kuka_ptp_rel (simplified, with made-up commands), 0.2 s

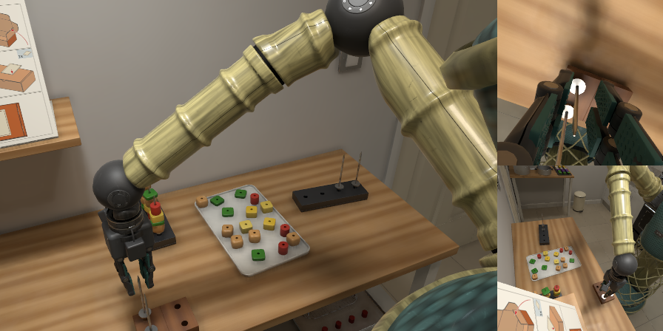R joints 123 4 50 100 -57 -53 73, 668 143 136, 0 0 -100, 0 -100 0, 26. Torso joints 681. Base. Camera 30 260 814, 72 -42 -55, -50 -86 1

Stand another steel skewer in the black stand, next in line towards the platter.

GRIP(1.0)
